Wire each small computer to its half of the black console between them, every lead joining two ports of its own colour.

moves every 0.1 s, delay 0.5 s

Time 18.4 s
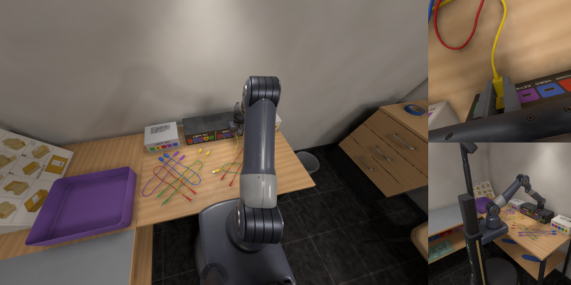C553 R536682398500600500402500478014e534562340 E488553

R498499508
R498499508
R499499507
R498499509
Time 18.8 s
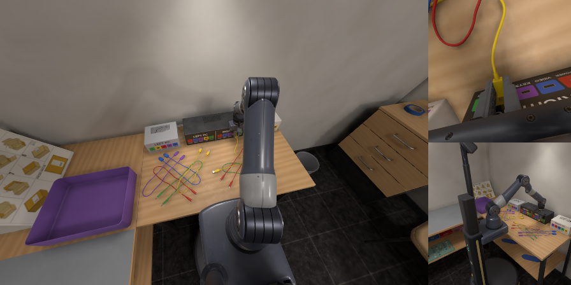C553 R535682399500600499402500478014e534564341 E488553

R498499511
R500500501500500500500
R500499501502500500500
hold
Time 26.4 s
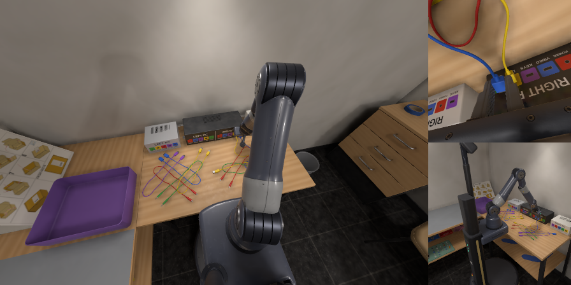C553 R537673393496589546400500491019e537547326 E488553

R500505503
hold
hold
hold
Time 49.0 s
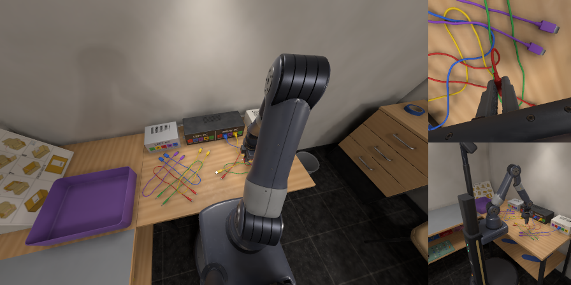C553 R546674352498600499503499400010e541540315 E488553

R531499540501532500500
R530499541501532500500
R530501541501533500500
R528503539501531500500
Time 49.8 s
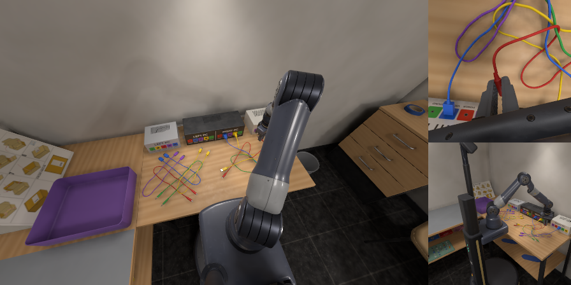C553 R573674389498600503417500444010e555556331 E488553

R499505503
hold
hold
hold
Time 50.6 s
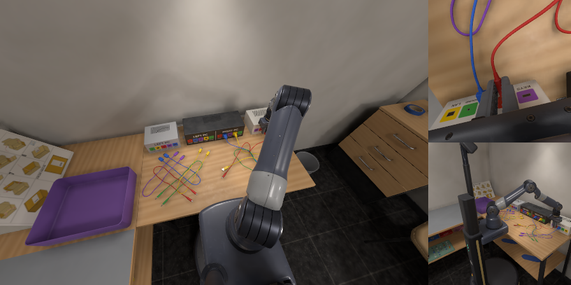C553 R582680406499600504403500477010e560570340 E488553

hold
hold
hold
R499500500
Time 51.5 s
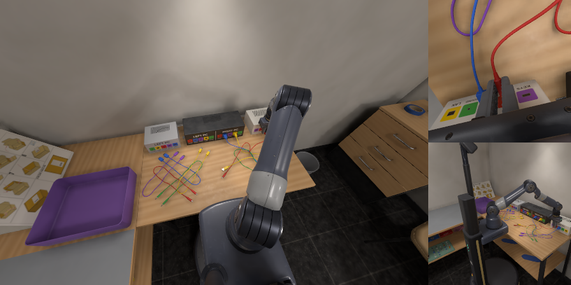C553 R582680406499600504403500477010e560570340 E488553

R499502502
R499500503
R499499504
R499499504
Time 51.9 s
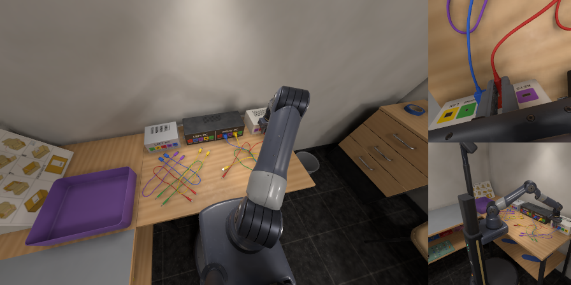C553 R581681407499600504402500478010e560572341 E488553

R499500503
R498500504501500500500
R498500505
R498500505
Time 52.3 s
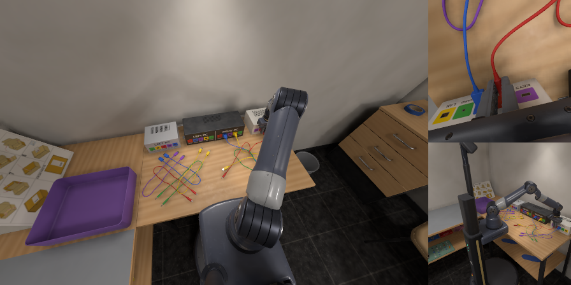C553 R581682408499600504402500478010e559573342 E488553

R498500506
R498500507
R498500507
R498500508
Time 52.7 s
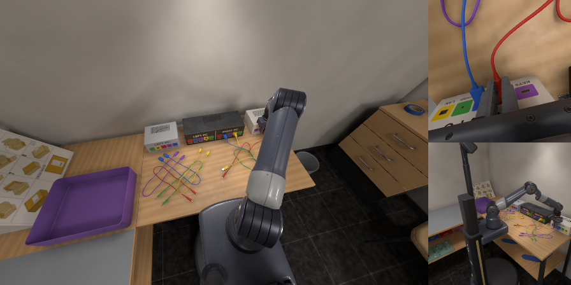C553 R581682410499600504402500478010e559574342 E488553

hold
R500500500501500500500
hold
hold
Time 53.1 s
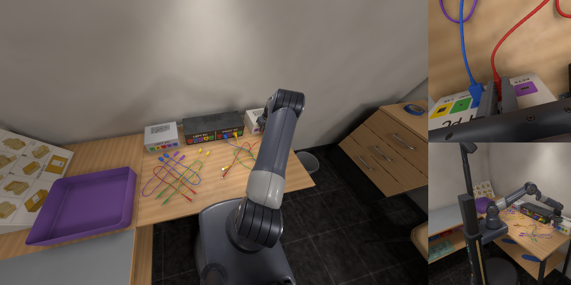C553 R580682411499600504402500478010e559576343 E488553

hold
hold
hold
R499499500501500499511
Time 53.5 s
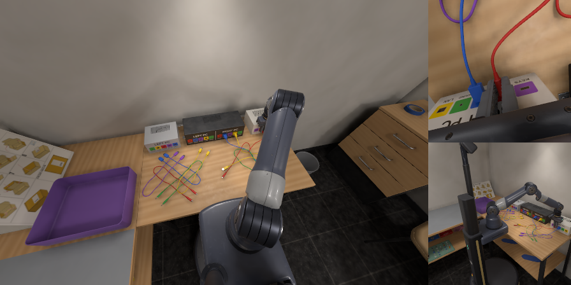C553 R581682411499600504402500478010e559576343 E488553

hold
hold
R500497498
R501487495
R499477492501501501528
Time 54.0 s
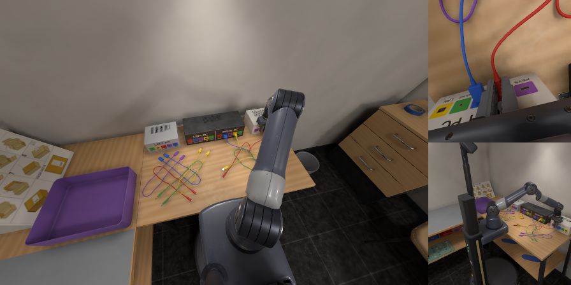C553 R580682411499600504402500478010e559576343 E488553

R486476484502504501500
R471481478502507500500
R458490480502508500500
R451496483503508500500
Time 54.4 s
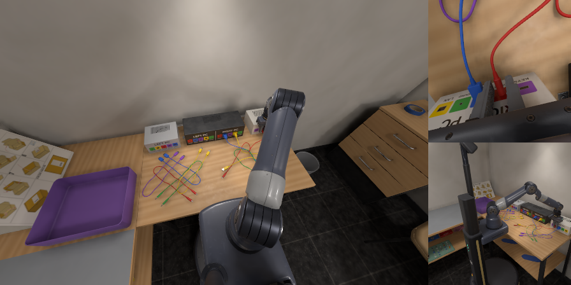C553 R580682411500600504402501478021e559575343 E488553

R448499485503508500500
R447499485503508501500
R448499485502508501500
R449499485502508500500
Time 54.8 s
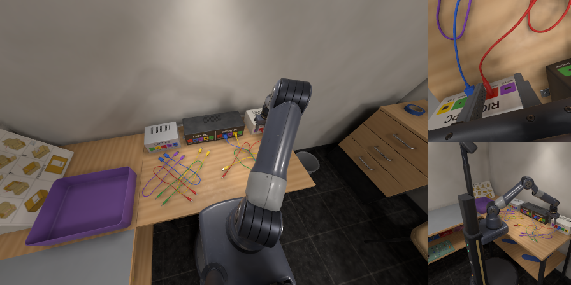C553 R572673404500600507401501485049e555563337 E488553

R449500486503508500500
R447499486503508500500
R449499485503508500500
R448499485503509500500
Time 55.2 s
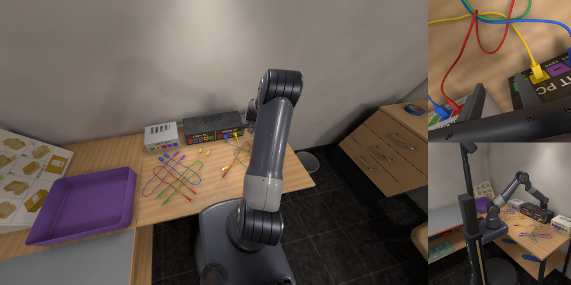C553 R549672397500599512400501498049e543554332 E488553

R449499485503509500500
R448499485503508500500
R450499485502508500500
R448500486502509500500
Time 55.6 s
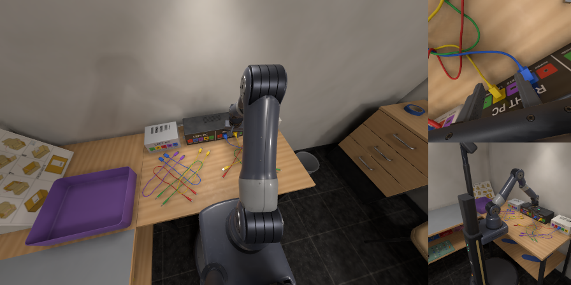C553 R526672391503599516401501510049e530550329 E488553

R449501486503508500500
R452503486503508500500
R464509489502506500500
R477516493501504500500
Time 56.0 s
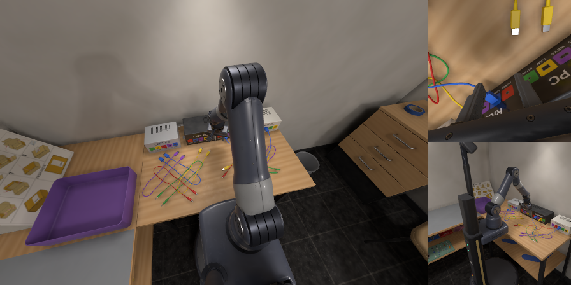C553 R503672384506598519403501523049e517547324 E488553

R490516497
R498513498
R501506499
R502502499
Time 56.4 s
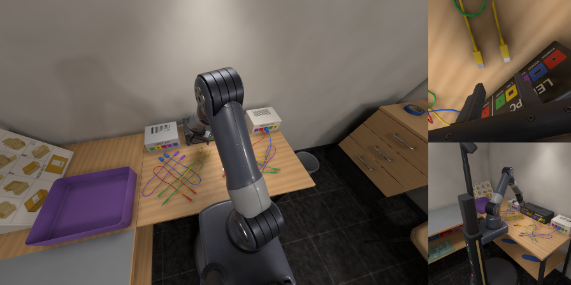C553 R481673378509597522406501535049e503549321 E488553

hold
hold
hold
hold
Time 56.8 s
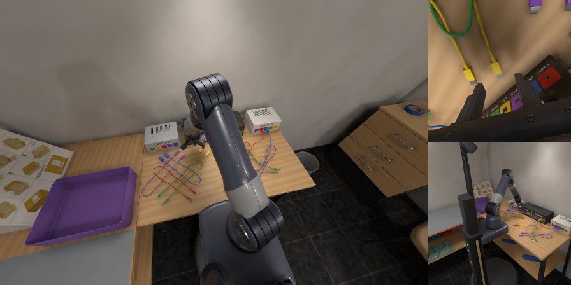C553 R477680376510597522407501537049e497553323 E488553

R501499500
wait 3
R501511497500500501477
R501522496500499501500
R501523497
R501519498
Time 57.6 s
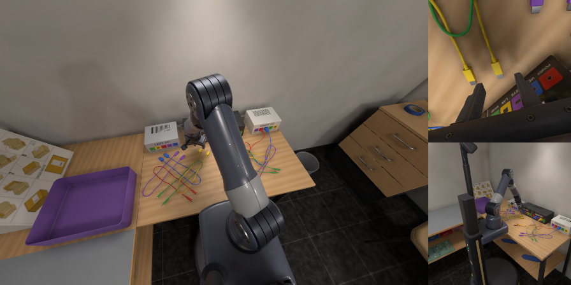C553 R477680377510597523407501537049e497554323 E488553

R501514499
R501508499
hold
hold
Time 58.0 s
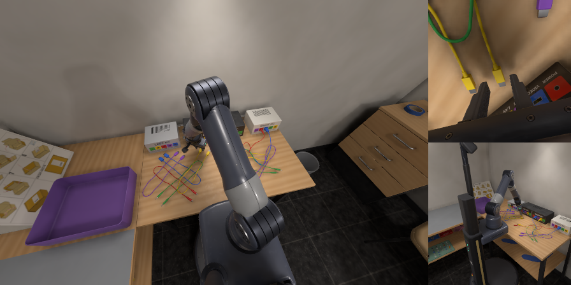C553 R478686376509597522407500536030e496556325 E488553

hold
R500500499499500500475
hold
R501500499500500500500
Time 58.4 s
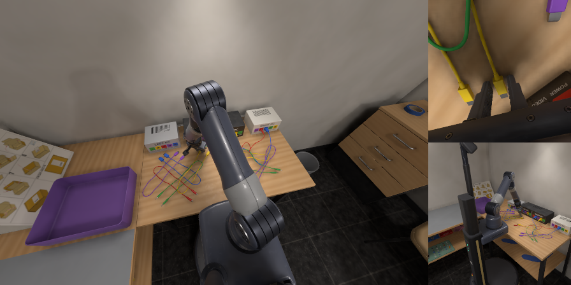C553 R478692376509597523407500536026e494561328 E488553

hold
hold
hold
hold
hold
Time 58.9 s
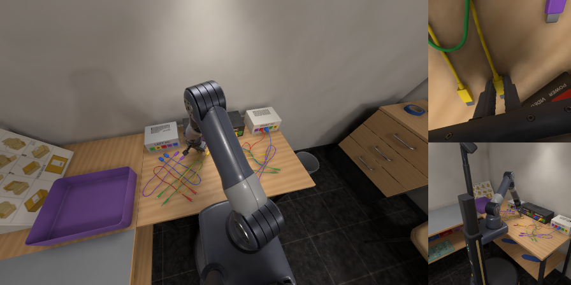C553 R477692376509597522407500536014e494561328 E488553

R502490499
R502479500500498500500
R503466501500486500500
R507462502499473500500
R519469507499468500500
R530483512499468500500
R527497514499475500500
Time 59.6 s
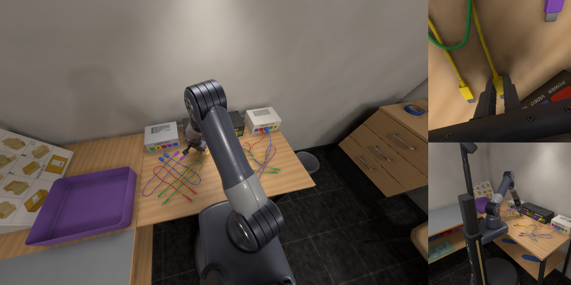C553 R478689376509597522407500536014e495560327 E488553

R518508513500485500500
R508512511
R502510507500498499500
R500505503
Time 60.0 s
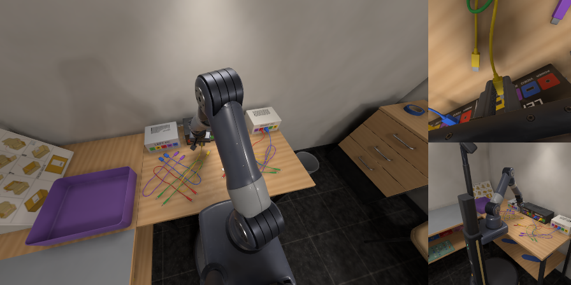C553 R483675378500597523400500498014e503549322 E488553

hold
hold
hold
hold
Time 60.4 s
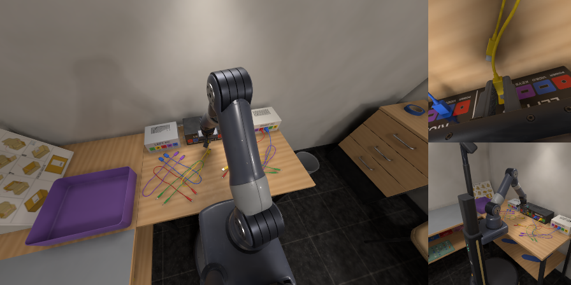C553 R489679384495597522402500479014e509551326 E488553

hold
R500501500500500501500
R500503502
R500503502
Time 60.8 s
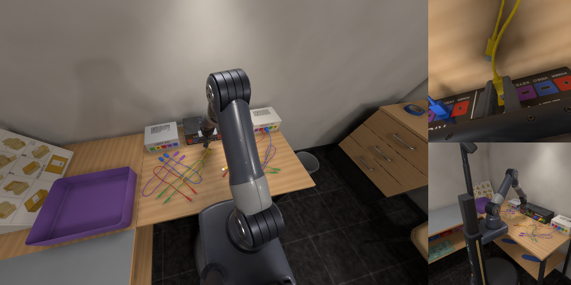C553 R489679384496597522402501478014e509552327 E488553

R499503502
R499503502
R500503502
R500501503
R500500504
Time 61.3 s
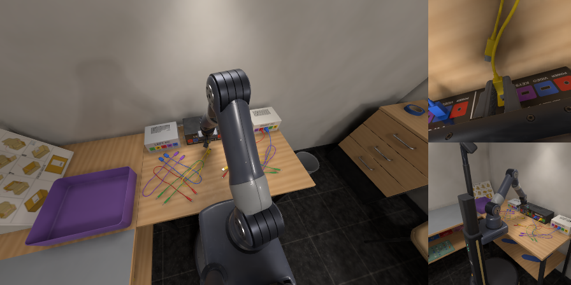C553 R489680385495597522402500478014e509553328 E488553

R500500504
R500499503
R500499503
R499499505501500501500
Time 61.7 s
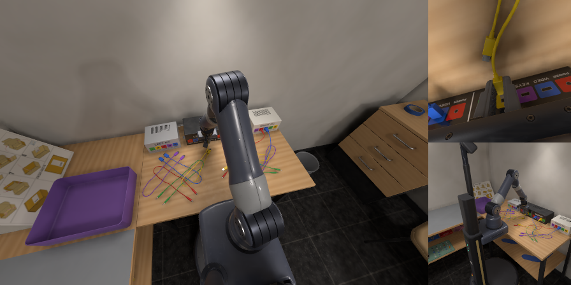C553 R488682386495597522402500478014e508554329 E488553

R499499505
R499499505
R499499506
R499499507
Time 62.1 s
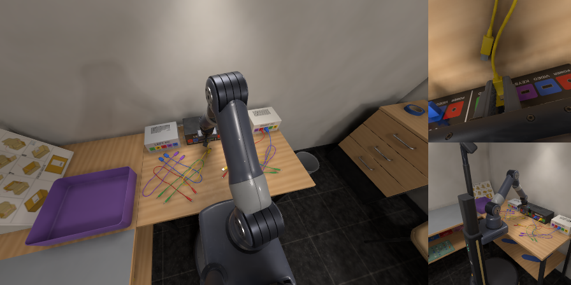C553 R488682387495598522402500478014e508555330 E488553

R499499508
R499499508
R499499508
R498499509
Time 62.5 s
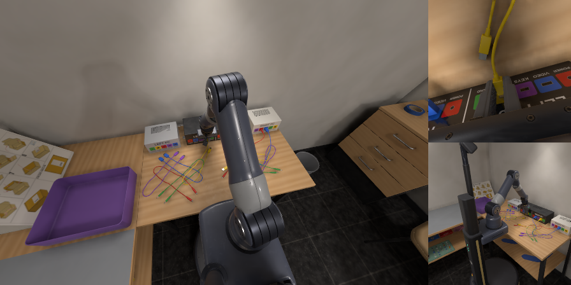C553 R488682389495597522402499478014e508556331 E488553

R498499511
R498500513
R500500501501500500500
R500500501502500500500
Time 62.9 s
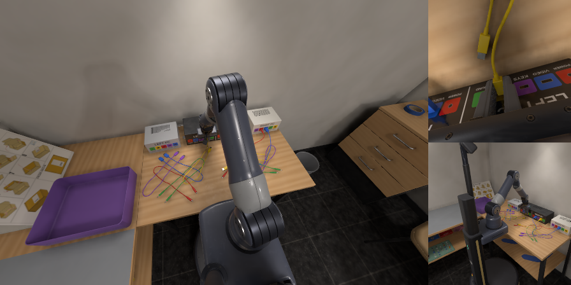C553 R487682390495598521402499478014e508557332 E488553

hold
hold
R500500502501500501500
hold
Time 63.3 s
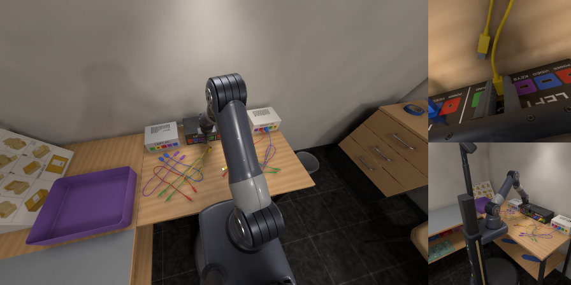C553 R487682391495598519402499478014e508557333 E488553

R500500502502500501510
R501499501
R501499499501500500500
R501498498
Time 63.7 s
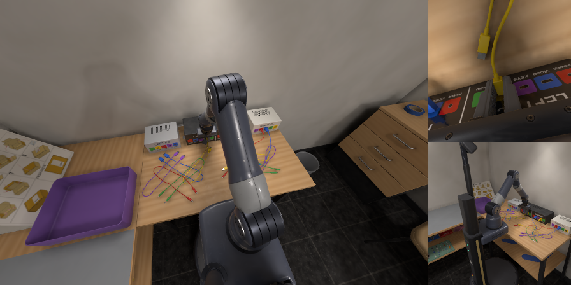C553 R487682390495598520402500478014e508557331 E488553

R501497498
R502488495500498500500
R503478490499493500521
R506478479498478499500
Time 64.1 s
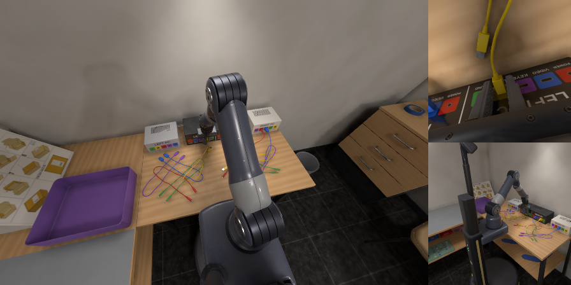C553 R487682390494597522402499478024e508557331 E488553

R511484467497464499500
R515491461497459498500
R517496458497457498500
R518499458497457497500
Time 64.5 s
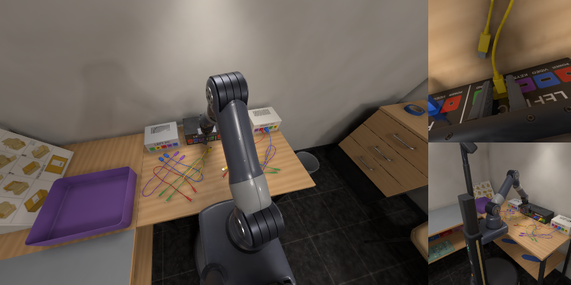C553 R488680389494597522403500477024e509555329 E488553

R518500459498457496500
R518500459498457496500
R519499459498457496500
R520499459499457496500
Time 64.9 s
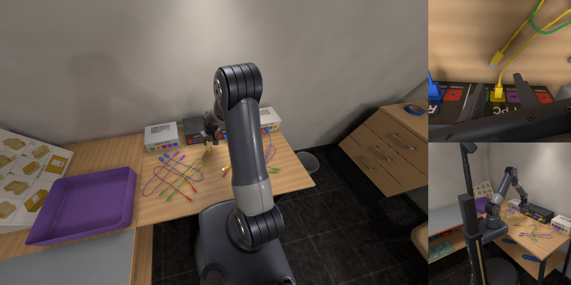C553 R492673377488598514423500436045e514546322 E488553

R520500460501458496500
R520501460501457496500
R519503462501458496500
R515510471502462497500
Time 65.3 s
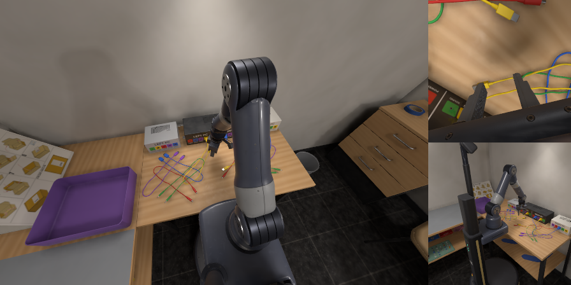C553 R500672359488599503478500403045e518541317 E488553

R510517479502468498500
R506518489501480499500
R502514496500491499500
R501507500
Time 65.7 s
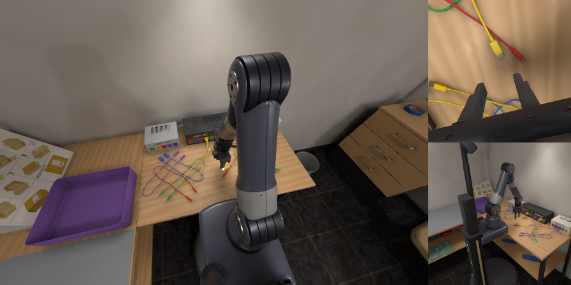C553 R509673341494600497542500409045e521537310 E488553

R500501500500499500500
hold
hold
hold
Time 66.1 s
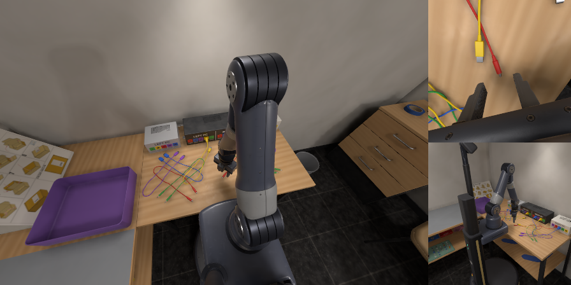C553 R513679332499600498579500438045e520538313 E488553

hold
R500500500
R500501501
hold
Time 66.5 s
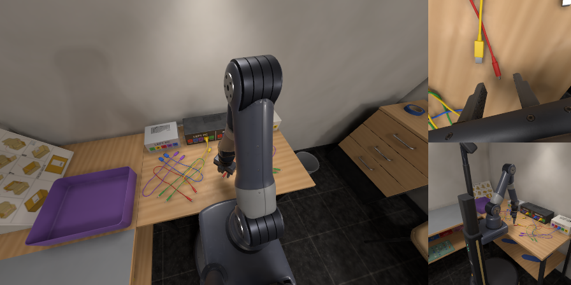C553 R513681331499600498581499441045e519540315 E488553

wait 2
R503510504501502500476
R506521508502503499500
R505523506
R502519501501501500500
R501514500
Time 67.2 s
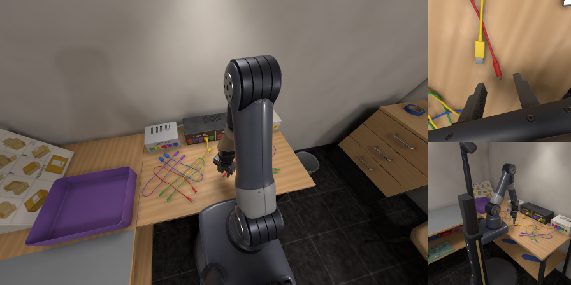C553 R513681332499600498580499441045e519540315 E488553

R500508500
R500503499
hold
hold
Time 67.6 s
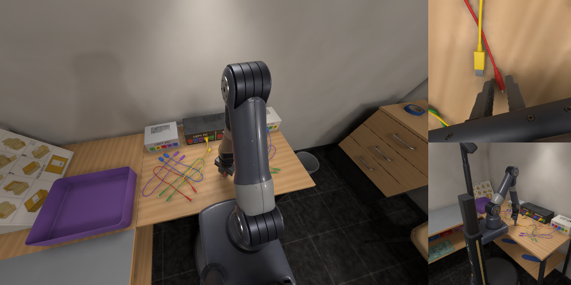C553 R515689334500600500579500438021e518546323 E488553

R500500500500500500479
hold
hold
hold
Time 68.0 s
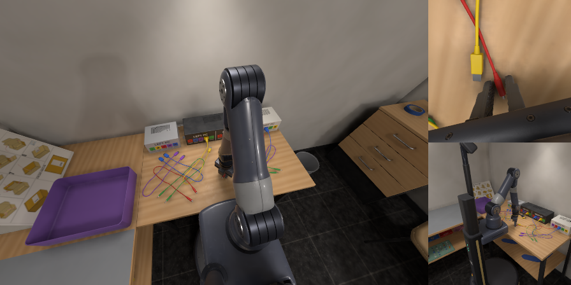C553 R515692334500600500578500438021e517550327 E488553

hold
hold
hold
R501500499
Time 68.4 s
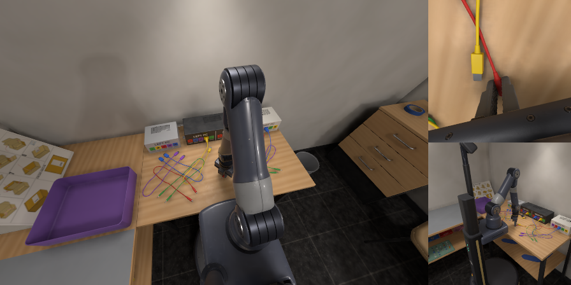C553 R515692334500600500578500438010e517550327 E488553

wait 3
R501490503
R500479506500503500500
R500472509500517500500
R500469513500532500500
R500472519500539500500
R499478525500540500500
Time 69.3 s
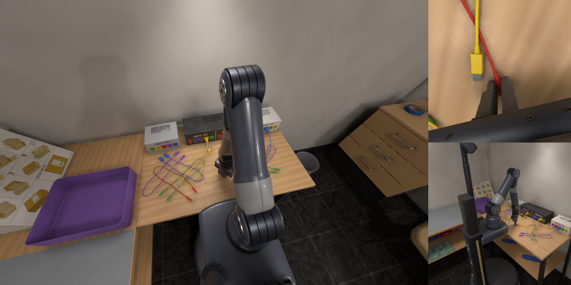C553 R515692334500600500578500438010e517549327 E488553

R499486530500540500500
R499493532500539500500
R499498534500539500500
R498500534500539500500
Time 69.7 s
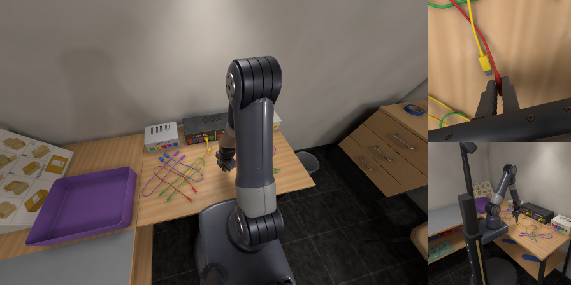C553 R514680339500600500554500416011e520541317 E488553

R498500534500539500500
R499500534501539500500
R499500535501540500500
R499500535500540500500
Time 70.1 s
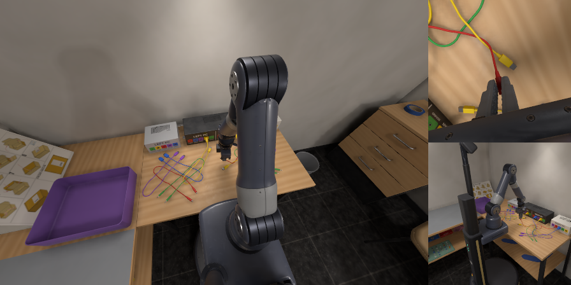C553 R514674353500600500496500400009e522540315 E488553

R499501535500540500500
R498502532501538500500
R498506528501530500500
R498510524501520500500
